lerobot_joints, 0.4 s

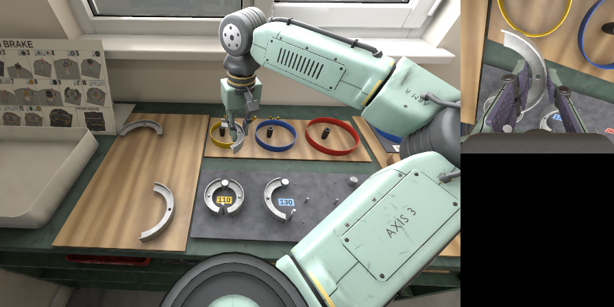R joints 61 110 -74 112 114 -96 35, 653 -4 120, 1 0 -100, 33 -94 0, 24. Torso joints 562. Base. Camera 235 3 490, 67 3 -74, 4 -100 0
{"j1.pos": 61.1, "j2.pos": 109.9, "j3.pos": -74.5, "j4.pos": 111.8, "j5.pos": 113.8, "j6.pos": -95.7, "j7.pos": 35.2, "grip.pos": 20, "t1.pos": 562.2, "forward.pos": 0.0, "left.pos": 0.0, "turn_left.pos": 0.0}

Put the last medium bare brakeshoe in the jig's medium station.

{"j1.pos": 81.7, "j2.pos": 107.9, "j3.pos": -68.5, "j4.pos": 122.9, "j5.pos": 117.0, "j6.pos": -97.3, "j7.pos": 36.6, "grip.pos": 0, "t1.pos": 562.6, "forward.pos": 0.0, "left.pos": -0.1, "turn_left.pos": 0.0}
